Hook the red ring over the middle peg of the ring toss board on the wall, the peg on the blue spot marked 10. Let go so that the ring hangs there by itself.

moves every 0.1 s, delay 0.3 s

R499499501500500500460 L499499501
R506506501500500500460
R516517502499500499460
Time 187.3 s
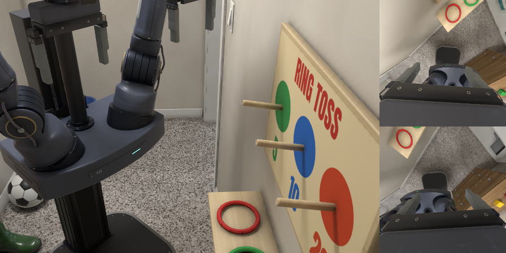C533 R448566405500600500433500426110e377533426 L503566457500600500433500426110e481531528

R526528503498501498500
R531534503497502497460
R534538504496502496460
R535539504495502495471
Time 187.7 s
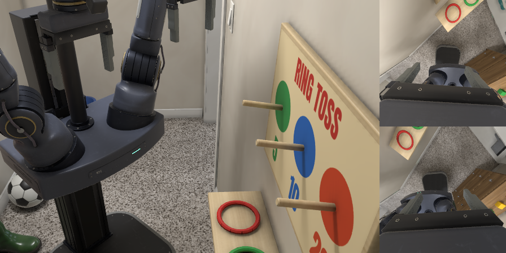C533 R456575406501600498432500427079e381532427 L503566457500600500433500426110e481531528

R535540504494502494500
R534540504494502494500
R534541505494502494500
R533540505494502494500 L499500501
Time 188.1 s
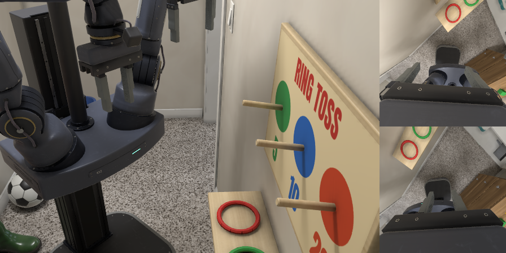C533 R469590407507599492430499429042e389530429 L503566457500600500433500426110e481531528

R533541504494502494500
R532541504495503494500
R532541504495503494500e537504514
R531541503494502494500
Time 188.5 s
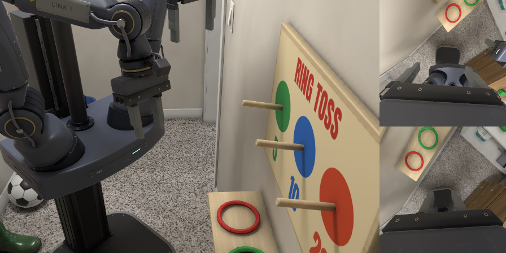C533 R484607409513598484428498431042e401530433 L503566457500600500433500426110e481531528

R531541503494502494500
R530541502494502494500
R530542501494502494500
R529542500494503494500
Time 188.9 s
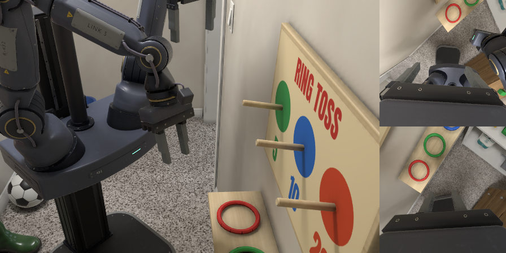C533 R499627410521595475425499434042e417533438 L503566457500600500433500426110e481531528

R529543498493503493500
R529544497493503493500
R525541495494502494500
R520537493496501495500
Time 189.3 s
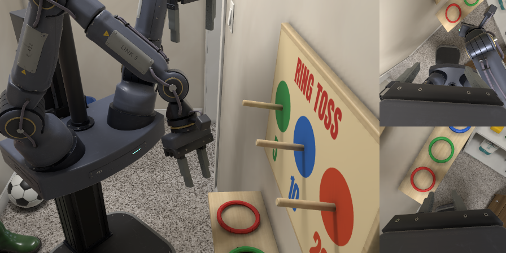C533 R511646409527590465422499438042e436540446 L503566457500600500433500426110e481531528

R515529492497501497500
R510523492
R506513495
R501506498
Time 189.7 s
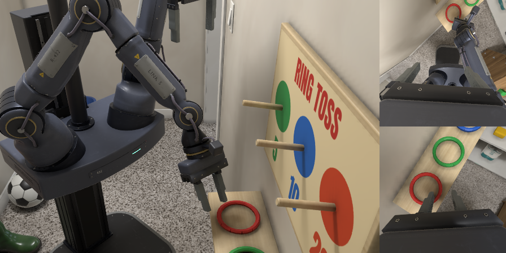C533 R520660407530586460420500439042e451552453 L503566457500600500433500426110e481531528

hold
R499499500
hold
R502504498
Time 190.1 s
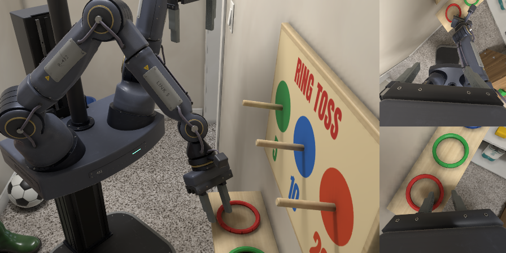C533 R520663406530586460420500439042e454555453 L503566457500600500433500426110e481531528

R505511495
R506514493
R504512494
R502507497
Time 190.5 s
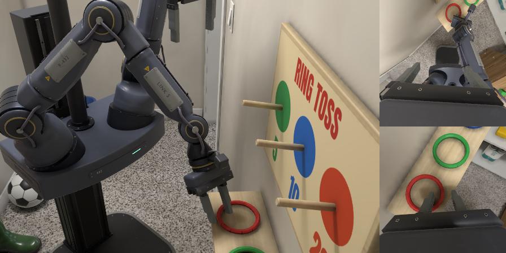C533 R522665405531586460420500439042e456557452 L503566457500600500433500426110e481531528

hold
hold
hold
hold
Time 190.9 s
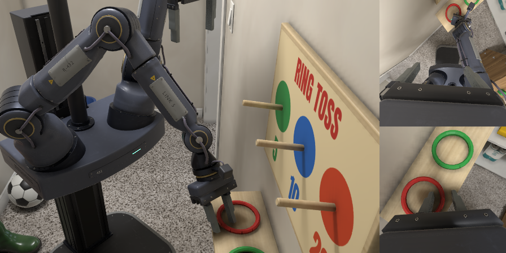C533 R523669403530586460420500439042e459560451 L503566457500600500433500426110e481531528

hold
R498498500
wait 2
R499499500
hold
R499499500500500500460
R499499500500500500460
R499499500500500500460
R499499500500500500465
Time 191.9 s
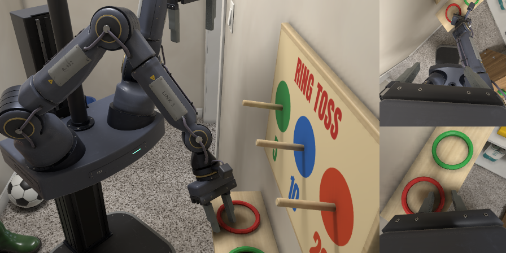C533 R523669403530586460420500439042e459560451 L503566457500600500433500426110e481531528

hold
hold
R498497500500500499500
R494486500501500498500
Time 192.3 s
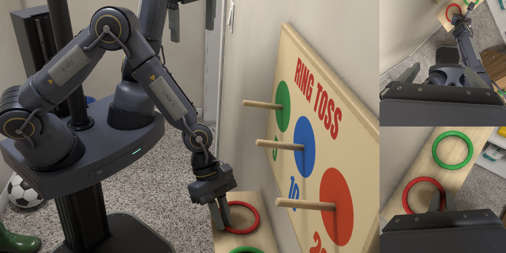C533 R523668403530586460421499439012e459560451 L503566457500600500433500426110e481531528

R490474498502501496500
R487467495503503491500
R485465493505505486500
R485465492506505483500
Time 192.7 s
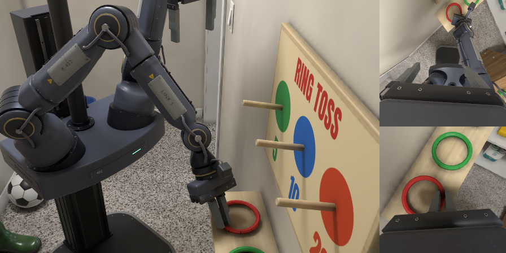C533 R522663403533586461420503440011e455555450 L503566457500600500433500426110e481531528

R485466490506505483500
R485468488506506483500
R485469487506506484500
R485469485506505483500
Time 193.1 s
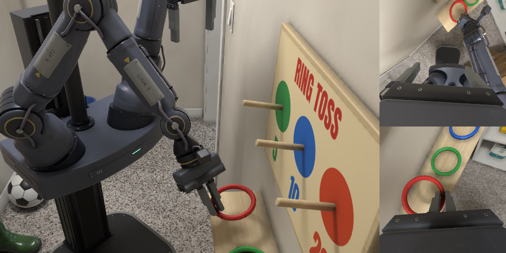C533 R516651400547581464419522445011e442544447 L503566457500600500433500426110e481531528

R485469484506505483500
R487471484506505483500
R489470483506506483500
R491472483506506483500
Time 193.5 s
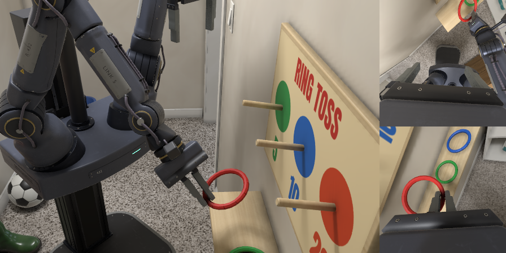C533 R510636393564569467425549456011e428536439 L503566457500600500433500426110e481531528

R492472483506505483500
R494473482506505483500e478497482
R496473482506505483500e482499486
R500474484505505483500e487500487
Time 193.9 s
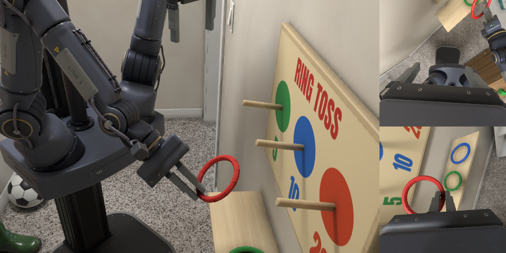C533 R506626387575557467434567466011e415533430 L503566457500600500433500426110e481531528

R502474484505506483500e492501488
R506475485506506483500e498502490
R510477486506505483500e505503492
R515478487506505483500
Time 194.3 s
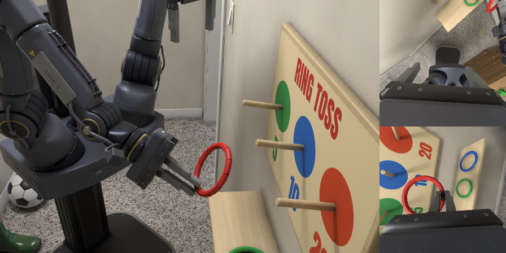C533 R506615379585540465451584476011e409533424 L503566457500600500433500426110e481531528

R518479489505505484500
R521481491504504487500
R520485494503502492500
R512491498501501497500
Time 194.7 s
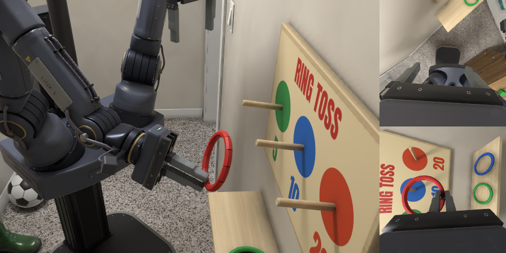C533 R511606373589522461471595488011e413535421 L503566457500600500433500426110e481531528

hold
hold
hold
hold
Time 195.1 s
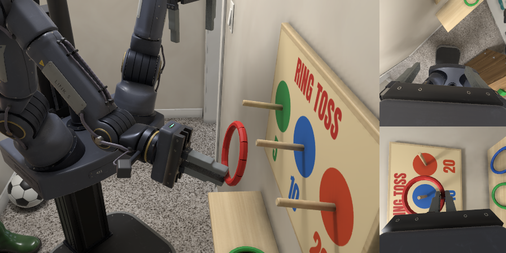C533 R518601371590515458480598492011e416536421 L503566457500600500433500426110e481531528

hold
hold
R500500501
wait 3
R509499502500500498500
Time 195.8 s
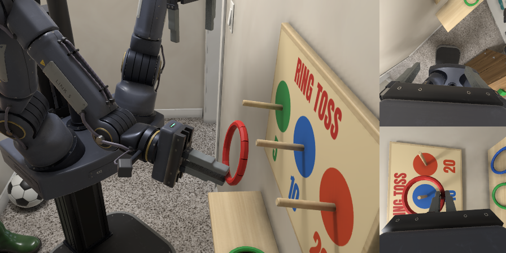C533 R518601371590515458480598492011e417536421 L503566457500600500433500426110e481531528

R521499503500501496500
R531500503500502494500
R535501503500502491500
R536503503500503489500e542519505
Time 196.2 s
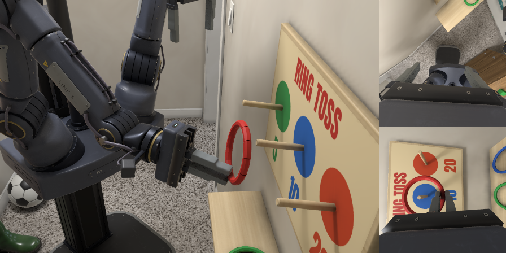C533 R522601371590513458482598492011e421537421 L503566457500600500433500426110e481531528

R533505503500503489500e540521505
R526508503500502492500e532520503
R517512502e522516500
R509512501e515511499
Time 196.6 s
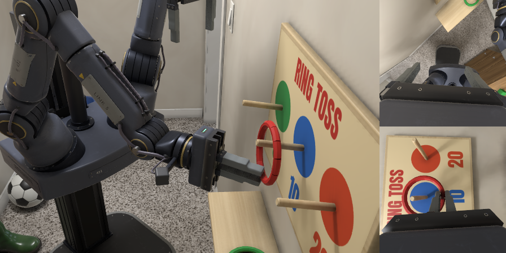C533 R537602372589500455496600493011e437545423 L503566457500600500433500426110e481531528

R503510501e509507499
R499506500
R498502500
hold
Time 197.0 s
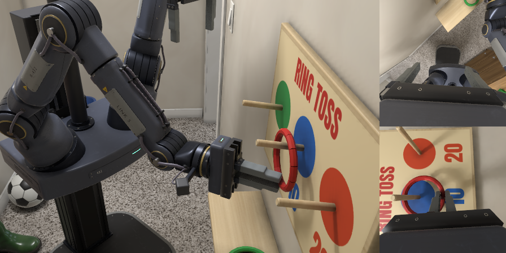C533 R543607373589498454499600493011e444550423 L503566457500600500433500426110e481531529

hold
R499499501500500500531
hold
hold
R499499500
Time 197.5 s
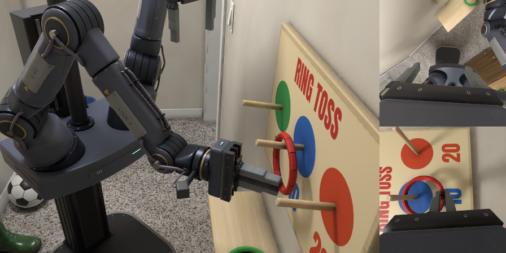C533 R542608373589498454499600493011e444550423 L503566457500600500433500426110e481531529

hold
hold
R497499501
R490499503
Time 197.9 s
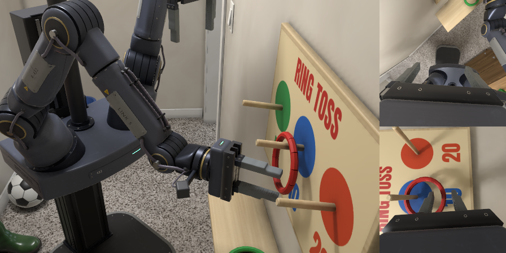C533 R542608373589498454499600493042e444550423 L503566457500600500433500426110e481531528

R479499505
R466499507
R457500509
R453500510e477485500
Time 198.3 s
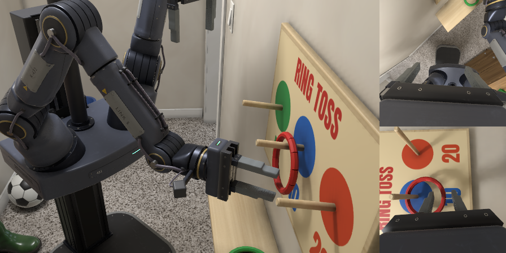C533 R538608374589498454499600493042e442548423 L503566457500600500433500426110e481531528

R454500510e477486501
R460499510e480489500
R469499507e484492499
R482499505
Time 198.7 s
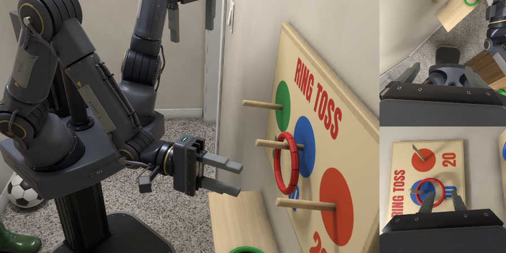C533 R518608378589498454498600493042e432542422 L503566457500600500433500426110e481531528

hold
hold
hold
hold
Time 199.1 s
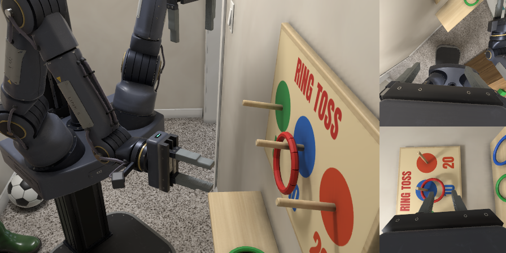C533 R512608379589498454499600493042e428540422 L503566457500600500433500426110e481531528

hold
hold
hold
hold
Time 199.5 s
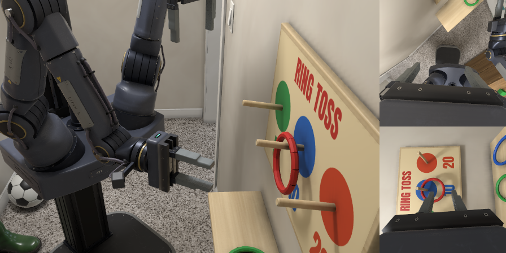C533 R512608379589498454499600493042e428540422 L503566457500600500433500426110e481531528

hold
hold
hold
hold
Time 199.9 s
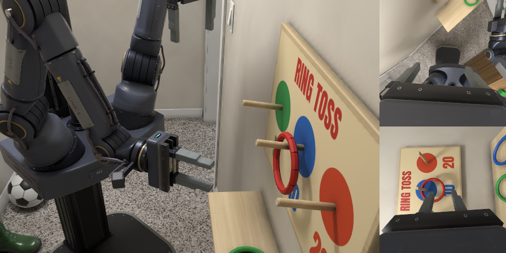C533 R512608379589498454499600493042e428540422 L503566457500600500433500426110e481531528

hold
hold
hold
hold
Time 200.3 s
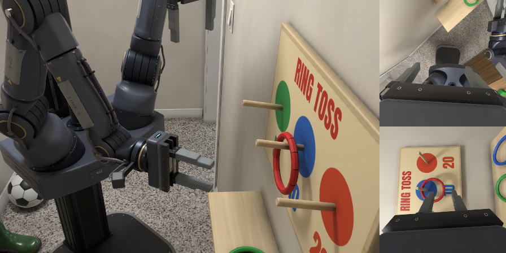C533 R512608379589498454499600493042e428540422 L503566457500600500433500426110e481531528

done
